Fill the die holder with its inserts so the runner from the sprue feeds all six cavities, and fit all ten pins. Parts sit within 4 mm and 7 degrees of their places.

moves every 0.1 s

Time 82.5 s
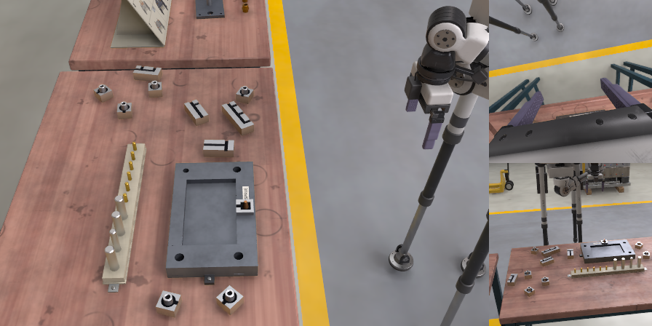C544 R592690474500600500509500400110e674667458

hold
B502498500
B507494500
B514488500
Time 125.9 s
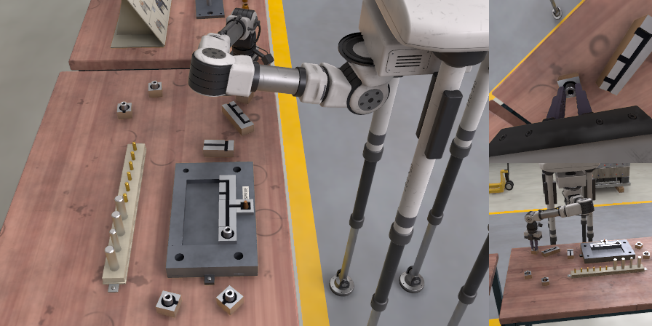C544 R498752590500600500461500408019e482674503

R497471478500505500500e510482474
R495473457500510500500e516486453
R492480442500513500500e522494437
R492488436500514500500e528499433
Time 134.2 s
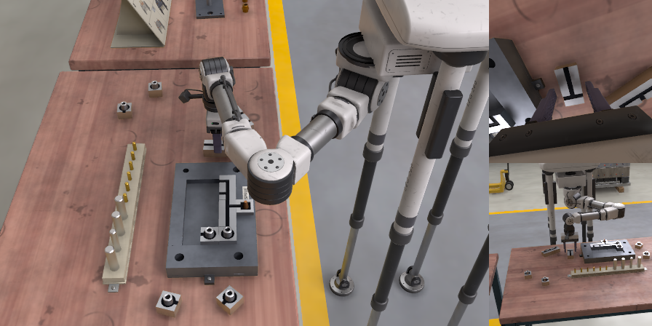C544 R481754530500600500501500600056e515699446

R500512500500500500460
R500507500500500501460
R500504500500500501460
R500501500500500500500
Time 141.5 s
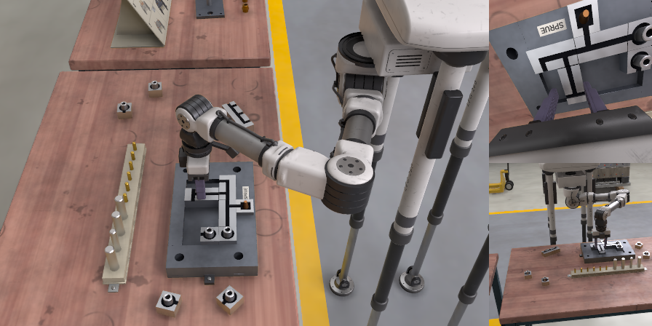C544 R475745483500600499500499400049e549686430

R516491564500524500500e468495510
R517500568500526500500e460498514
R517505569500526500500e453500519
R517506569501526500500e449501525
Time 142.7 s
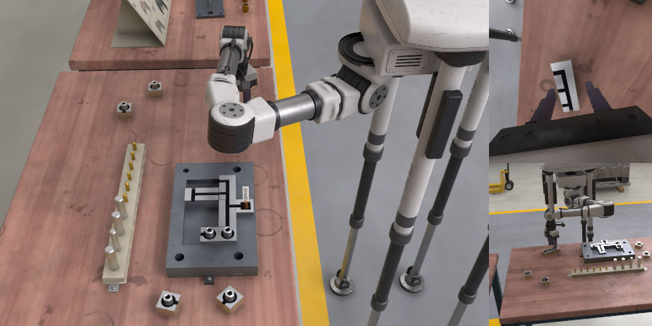C544 R493749561500600499415500447057e493686470

R502508510
R501503503500501500500
hold
hold
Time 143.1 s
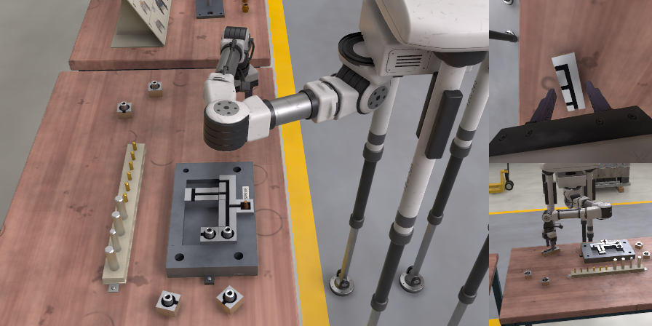C544 R493751563500600500413500450057e491687473

R500505500
R500511500
R500513500
R500511500500500500460
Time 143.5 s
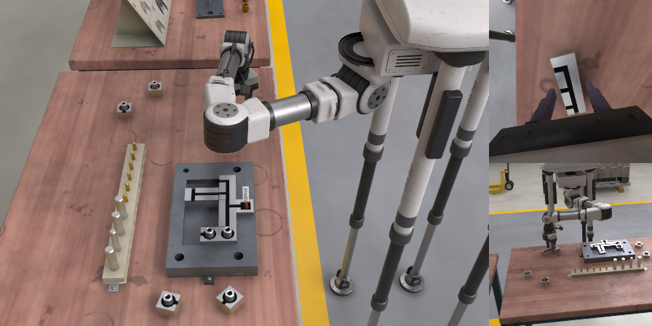C544 R493755563500600500413500450057e491689473

R500507500501500500460
R500504500500500500460
hold
hold
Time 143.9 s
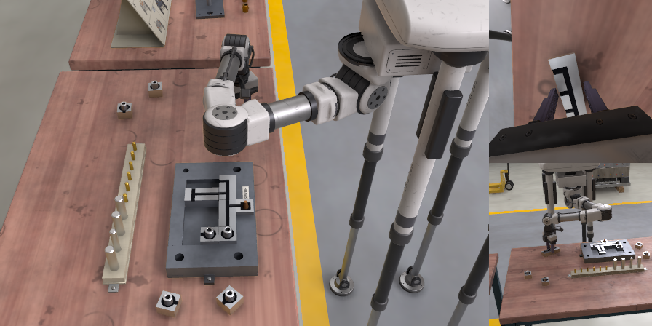C544 R493757563500600500413500450049e491690473

R500500500500500500460
R500500500500500500490
R500500500500500500490
R500500500500500500490
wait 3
R499488497
R498477491500501500500
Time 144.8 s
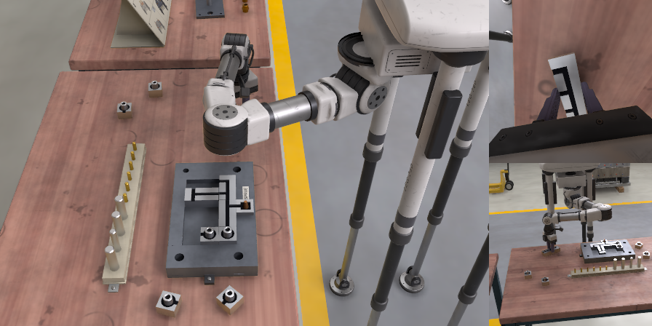C544 R493755562500600499413500450041e491690473

R494471472501504501500e521483470
R490470453501507501500
R486475438500508500500
R485482434499508500500e551499447
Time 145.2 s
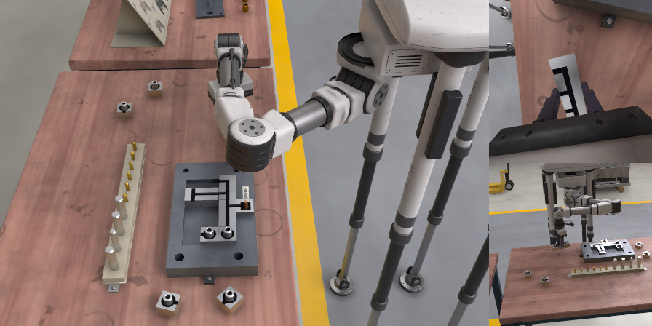C544 R489745542500600500409500459041e504686456

R484486434499508500500e554499452
R484485434500509500500e556500458
R484485433500509500500e555501465
R485485433500508500500e553502471
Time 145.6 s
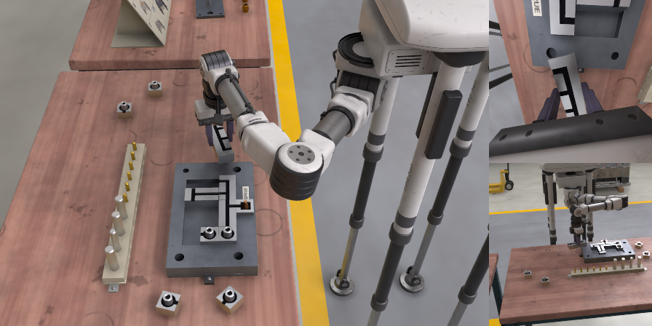C544 R483741518500600500405500469041e527687439

R484485434500508501500e548502478
R484486433499508501500e542501484
R484486433499509500500e539501486
R484488433500509500500e532501491
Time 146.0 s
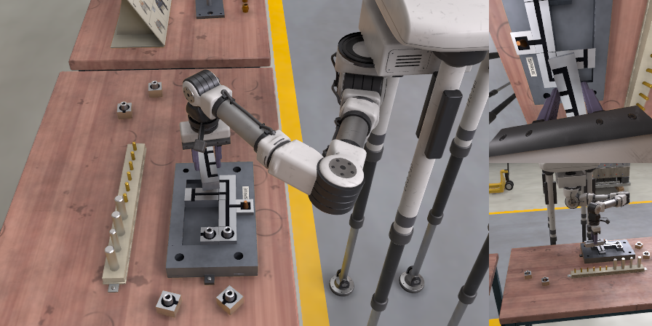C544 R477736487500600500402500483041e545688431

R483490434500508500500e527500493
R484493435499508501500e521503495
R486500443499507501500e514504497
R489509454500506500500e508508498
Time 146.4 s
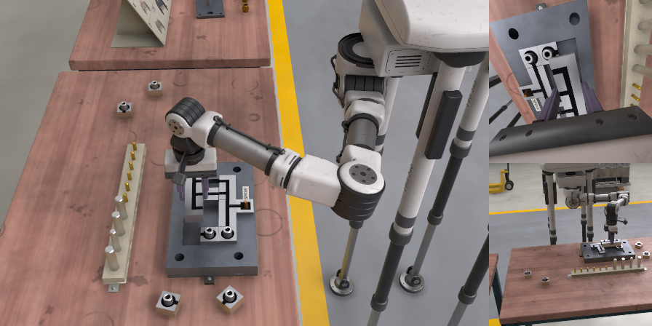C544 R471736462500600499400500493041e554690429

R493515473e503509499
R496515490e502509499
R499509501e500503500
hold
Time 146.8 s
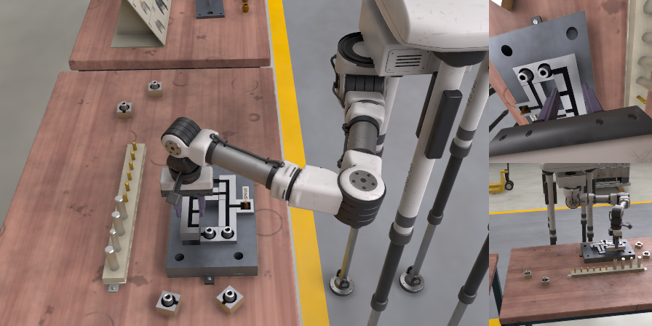C544 R470743458500600500400500495041e555693429

hold
hold
hold
R500497500
R500498500
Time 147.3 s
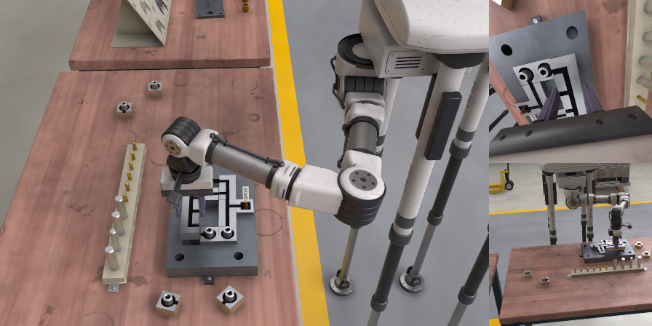C544 R470743458500600499400500495041e555693429

R500499500
R500500500
R500501500
R501502501
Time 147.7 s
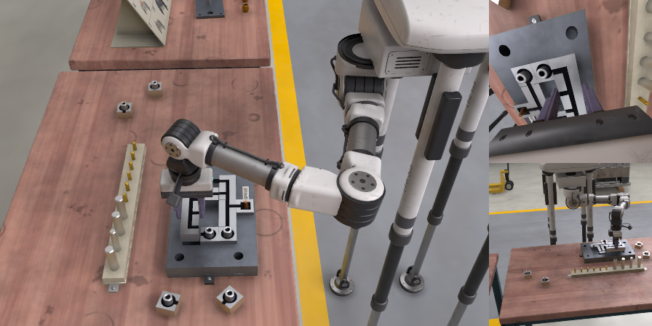C544 R470744457500600499400500495041e555694429

R502502502
R502502502
R501502502
R501502501
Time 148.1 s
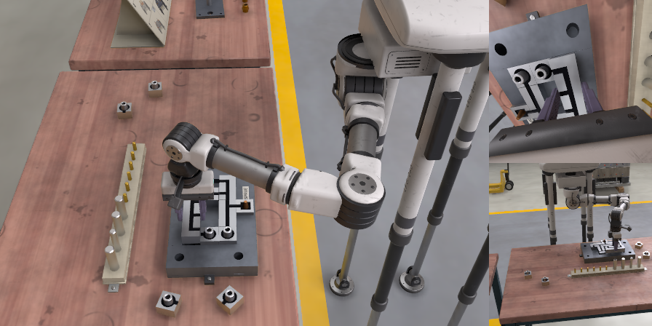C544 R470747458500600499400500495041e556696429

R500502500
R500502500
R500502500
R500502500
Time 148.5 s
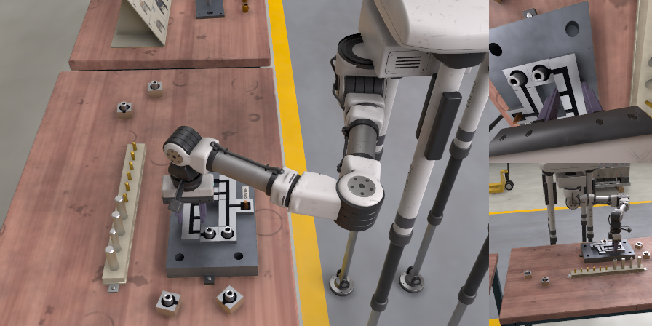C544 R470749458500600499400500495041e556697429

R500501499
R500501499
R500501499
hold
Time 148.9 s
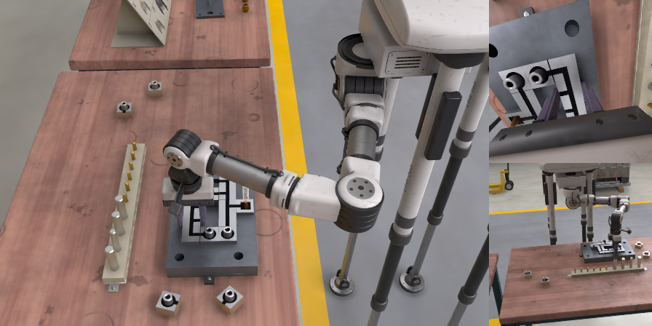C544 R470751458500600499400500495041e556698429

hold
R500497500500500500510
R500500500500500500508
hold
hold
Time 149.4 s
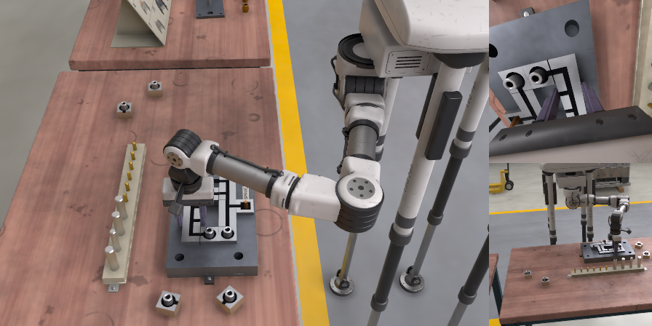C544 R470751458500600499400500495048e555698429

hold
hold
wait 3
R500488500e501490499
R500477496
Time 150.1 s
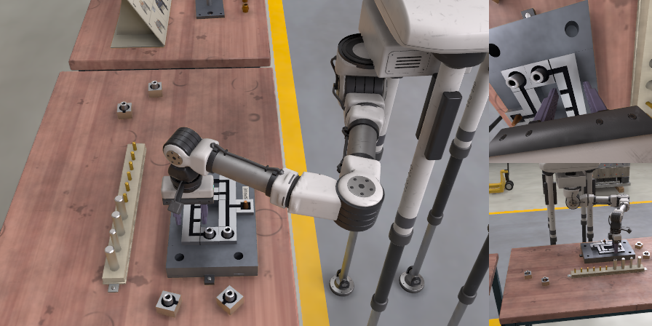C544 R470748458500600499400500495049e556697429

R497472478500503500500
R493477458500507500486
R489486443500510500500e502491500
R489496437500511500500e500495500
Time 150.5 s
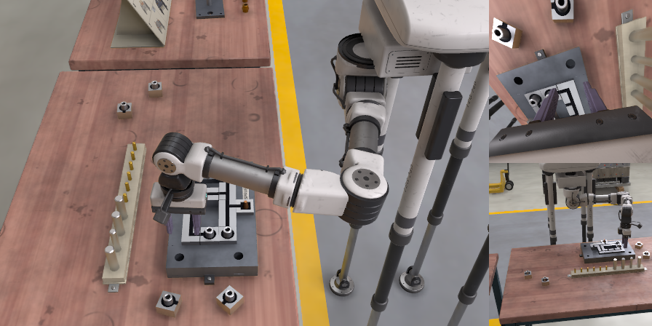C544 R467740440500600499400500506049e556692429

R489502435500511500500e495499501
R489507436500511500500e491501501
R489511443499510500500
R491512452499508501500
